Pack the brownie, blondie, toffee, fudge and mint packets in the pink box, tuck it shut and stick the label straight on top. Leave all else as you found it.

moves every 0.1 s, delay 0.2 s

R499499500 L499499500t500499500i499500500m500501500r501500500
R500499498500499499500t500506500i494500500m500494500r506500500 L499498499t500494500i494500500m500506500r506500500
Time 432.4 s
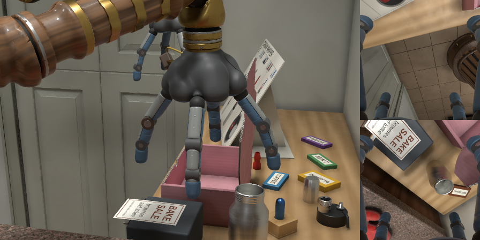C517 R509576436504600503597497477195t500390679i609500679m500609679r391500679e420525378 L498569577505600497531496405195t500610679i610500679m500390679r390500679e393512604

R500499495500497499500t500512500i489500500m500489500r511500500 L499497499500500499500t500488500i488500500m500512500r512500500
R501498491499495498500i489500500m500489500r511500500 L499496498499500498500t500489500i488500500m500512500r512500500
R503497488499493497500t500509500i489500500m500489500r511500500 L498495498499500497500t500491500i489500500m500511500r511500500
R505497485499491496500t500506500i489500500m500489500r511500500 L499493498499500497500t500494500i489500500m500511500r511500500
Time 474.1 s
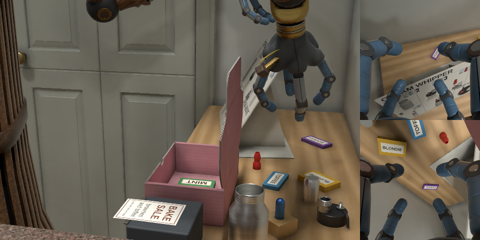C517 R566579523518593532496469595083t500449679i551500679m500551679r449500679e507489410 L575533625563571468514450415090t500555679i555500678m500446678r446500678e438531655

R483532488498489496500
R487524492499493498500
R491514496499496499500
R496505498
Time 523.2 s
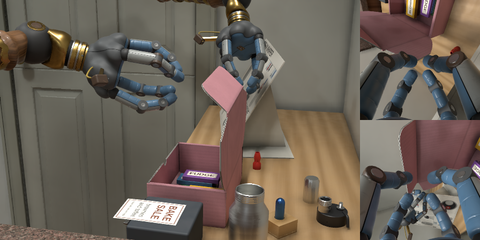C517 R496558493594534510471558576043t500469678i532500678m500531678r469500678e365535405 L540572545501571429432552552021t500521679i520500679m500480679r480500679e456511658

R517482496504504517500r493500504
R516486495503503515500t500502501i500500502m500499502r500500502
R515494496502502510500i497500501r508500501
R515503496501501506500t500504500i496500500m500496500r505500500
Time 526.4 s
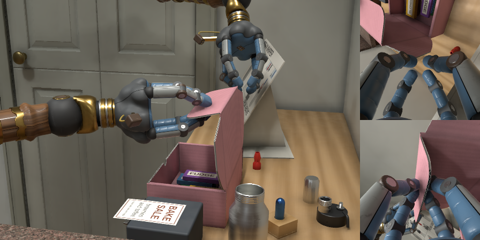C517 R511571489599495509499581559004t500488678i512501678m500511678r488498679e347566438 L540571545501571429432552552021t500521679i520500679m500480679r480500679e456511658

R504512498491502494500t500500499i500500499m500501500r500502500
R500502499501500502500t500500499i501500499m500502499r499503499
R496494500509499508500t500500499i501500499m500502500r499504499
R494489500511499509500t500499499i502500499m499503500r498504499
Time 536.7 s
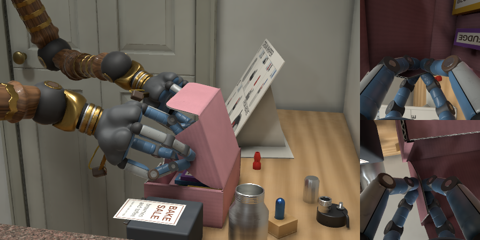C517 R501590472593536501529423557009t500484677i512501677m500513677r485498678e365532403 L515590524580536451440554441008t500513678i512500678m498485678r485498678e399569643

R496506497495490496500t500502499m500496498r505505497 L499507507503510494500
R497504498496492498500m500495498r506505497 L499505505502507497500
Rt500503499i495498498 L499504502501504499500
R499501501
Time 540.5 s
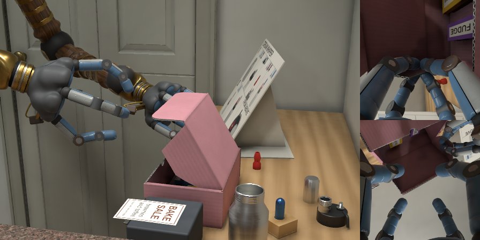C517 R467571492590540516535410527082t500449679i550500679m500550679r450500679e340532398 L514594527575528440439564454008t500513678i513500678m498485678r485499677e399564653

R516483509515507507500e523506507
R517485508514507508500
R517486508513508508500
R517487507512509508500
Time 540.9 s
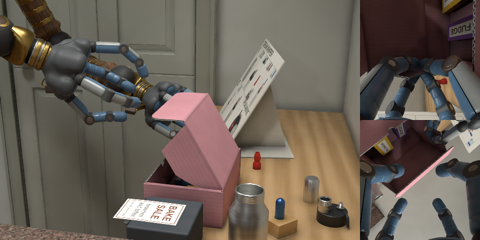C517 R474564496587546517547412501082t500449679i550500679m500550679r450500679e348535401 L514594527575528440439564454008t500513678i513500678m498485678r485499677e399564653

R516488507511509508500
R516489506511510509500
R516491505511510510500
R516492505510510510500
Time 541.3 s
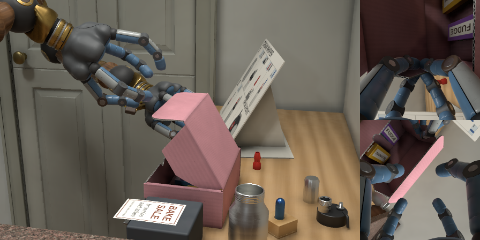C517 R482559499582555515557421478082t500449679i550500679m500550679r450500679e359540407 L514594527575528440439564454008t500513678i513500678m498485678r485499677e399564653

R516493505508511510500
R515495505507511511500e537501519
R514497504506511512500e538496518
R514497504505511512500e538494518
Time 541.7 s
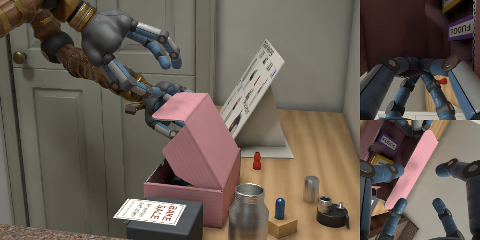C517 R488556501576564512563433460082t500449679i550500679m500550679r450500679e372544416 L514594527575528440439564454008t500513678i513500678m498485678r485499677e399565653

R513498504504511513500
R512499503503511513500
R512499503503511513500
R512500503503511514500
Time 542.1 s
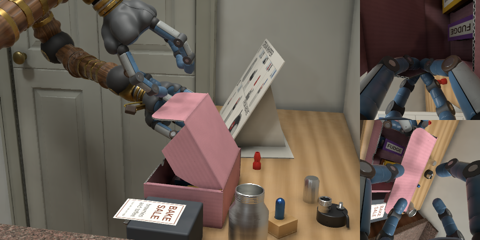C517 R495556502561579506566453442082t500449679i550500679m500550679r450500679e388542424 L514594527575528440439564454008t500513678i513500678m498485678r485499677e399565653

R511500503502511514500
R511500503502510514500e532483517
R511501503502510514500e530483517
R511502503502510514500e528482517
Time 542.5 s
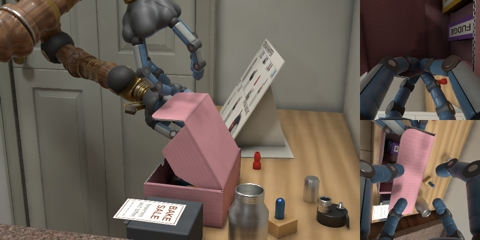C517 R500557503543590500564470430082t500449679i550500679m500550679r450500679e403537432 L514594527575528440439564454008t500513678i513500678m498485678r485499677e399565653

R510503503502510514500e527478514
R510502502502510513500e527472509
R509502501501509513500e525470507
R508501501501508512500e522472507
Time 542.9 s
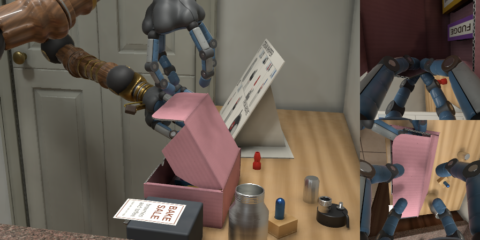C517 R504559505522598498557486419082t500449679i550500679m500550679r450500679e416528439 L514594527575527440439564454008t500513678i513500678m498485678r485499677e399564653

R506501501501506509500e516478506
R503500500501504505500e510486504
R501499500501502502500
hold
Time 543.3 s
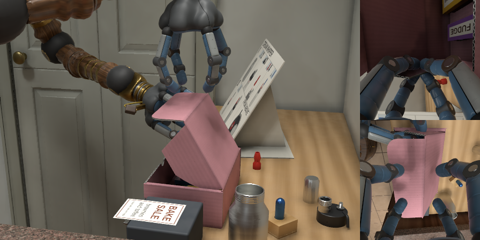C517 R507560505505600498549496413082t500449679i550500679m500550679r450500679e425517442 L514594527575527440439564454007t500513678i513501678m498486678r485499677e399565653

hold
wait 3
R498500499
hold
hold
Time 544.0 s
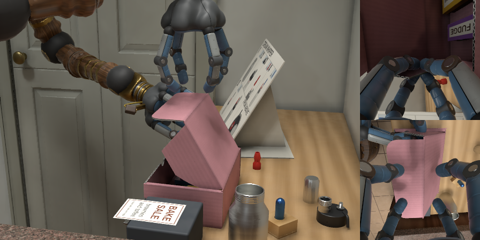C517 R508560505505600499549497413082t500449679i550500679m500550679r450500679e426515442 L514594527575527440439564454008t500513678i513500678m498485678r485499677e399565653

hold
R498503499501500502500e503496501 Lt500492495i491498496m505513493r506503497
R499508499501500505500e505491501 Lt501488493i486498492m505518489r512503494
R499513499502500507500e507489502
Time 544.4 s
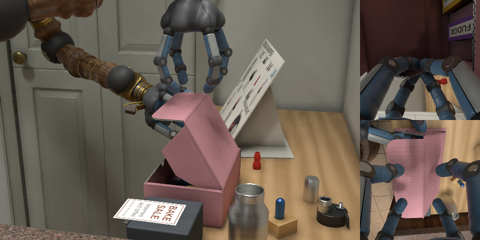C517 R507560505504600499549497413082t500449679i550500679m500550679r450500679e426515442 L514594527575527440439564454007t500513678i513500678m498486678r485499677e399565653

R499515499503500508500e506493505 Lt500491495i490499494m504514492r509503495
R499514499502500506500 Lt500497498i497499498m501505497r503501498
R497512499501500504500 Lt500501500i501500500m500499500r499500500
R496510500501500502500 Lt500502500i502500500m500498500r498500500
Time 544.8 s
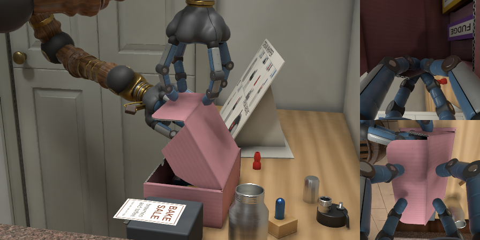C517 R507566505493600502548505413082t500449679i550500679m500550679r450500679e428512443 L514594527575528440439564453007t500512678i512501678m498486678r486499677e399565653

R496508500 Lt500502500i502500500m500497500r497500500
R497505500 L500500501t500503500i503500500m500497500r497500500
Rr499500501 L498499501t500507500i507500500m501494500r493501500
Rr498500501 L491498504t500509500i508499500m501494500r493501501
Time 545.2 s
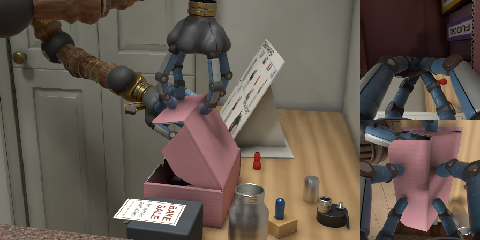C517 R506571505490600503548507413082t500449679i550500679m500550679r450500678e428514444 L514594527575528439439564454011t500515678i514501678m498484678r484498677e399564653

L483498507t500508501i507499501m502495501r495501502e491498509
L476498510t500503501e485498513
L472497512t500498501i499500501m501501501r500501501e483497516
L476496518501500504500t500495500i496500500m500504500r505501500e495488524
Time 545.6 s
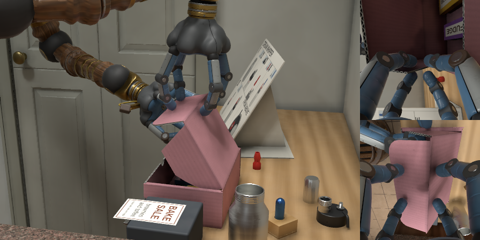C517 R506571505491600503548507413082t500449679i550500679m500550679r449500679e428514444 L509593529574528439439564454026t500524678i522500678m499478678r477499678e396564656

L485496523502501508500t500495500i495500500m500505500e513476532
L498497525503501513500t500495500i495500500m500505500r505500500e535464536
L510497524503501516500t500495500i495500500m500505500r505500500e554454534
R497502500499500498500 L520497518504501517500t500495500i495500500m500505500r505500500e565447526
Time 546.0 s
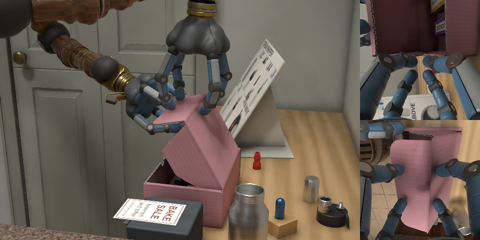C517 R506571505491600503548507413082t500449679i550500679m500550679r449500679e427514444 L500593538572535440433560455019t500519679i519500679m500481679r480500679e393559667

R494504501499500496500 L525498512505501517500t500495500i495500500m500506500r506500500e570443515
R491506501499500494500 L528497506505500517500t500495500i495500500m500506500r506500500e571441504
R490506501499500493500 L529497502504500517500t500495500i494500500m500506500r506500500e570438495
R491505501499500493500 L529498497504500517500t500494499i494500499m500506499r506500499
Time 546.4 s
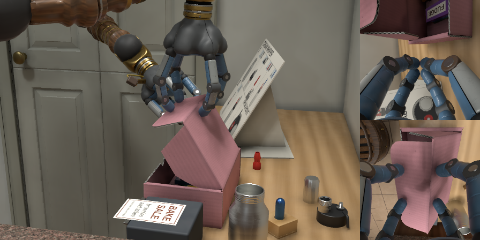C517 R505572506494600501549504413082t500449679i550500679m500551679r448500679e426515443 L509593546560555442420543459007t500514679i514500679m500487679r486500679e417538678

R493504501499500495500r500500499 L529498494505500517500t500494499i493500499m500506499r507500499
L527497490505500516500t500495497i493500496m500508496r508500496
L525497488504500515500t500494497i491500495m500509495r509500495
Rr501500500 L523498487504500515500t500493497i491500495m500510495r510500495e542454459
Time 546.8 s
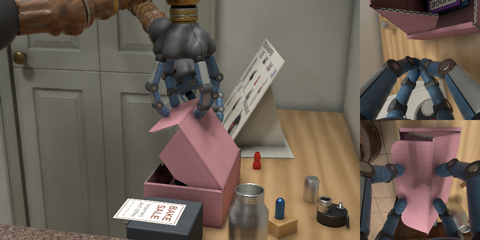C517 R503574506503600499549498413083t500449679i551501679m500551679r448500679e422519440 L522593545544572446411524461003t500511681i512500681m500488681r488500681e445512673

L523497485504500514500e530477460
L522498483504500514500i491500496e520503460
Rm499499500r502501501 L520501480504499516500e516513456
L519501478504499517500t500494496r509500495e517511448
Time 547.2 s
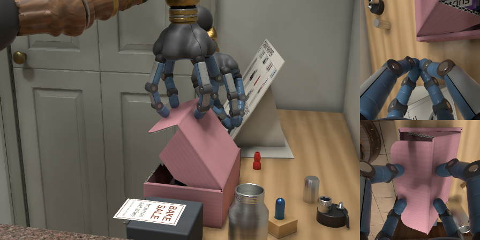C517 R503574506503600499549498413083t500449679i551500679m500551679r448500679e422520440 L533593538526583451408506461001t500510681i511500681m500489681r489500681e463494658

R498500499i500499500r502501500 L519502476504499517500m501509495e517509440
Rm499498500 L518502475503499516500i491500495e515509435
L515502477503499514500t500494497r508499495
L512502480503499512500i492500495m500509495
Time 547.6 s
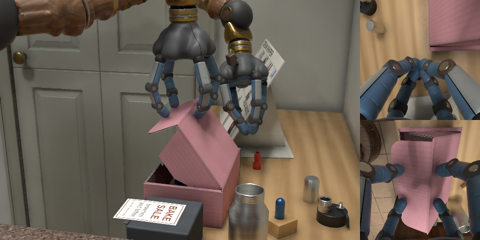C517 R503574506503600499549498413083t500449679i551500679m501551679r449500679e422520440 L542595529504590456410484460002t500510680i511500681m500489681r489500681e470498637

L507504484502499508500t500495497
L502509486502499505500
Rm498499500r501500500 L498516486501499502500
Rm498499499 L495521484m500508495
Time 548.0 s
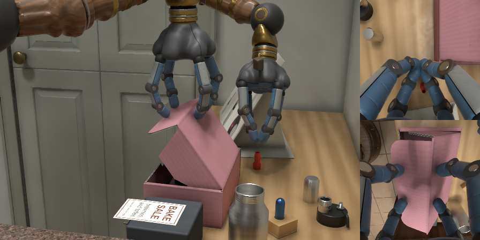C517 R503574506503600499549498413082t500449679i551500679m501551679r450500679e422520440 L546597521489590458414470459001t500510680i511500680m500489681r489500680e473501612

L493519488i492501496r508500496
L493512492
L492507496
Ri499500500m498499500 L491505499500500500500t500495497i493500496m501508496r507500496
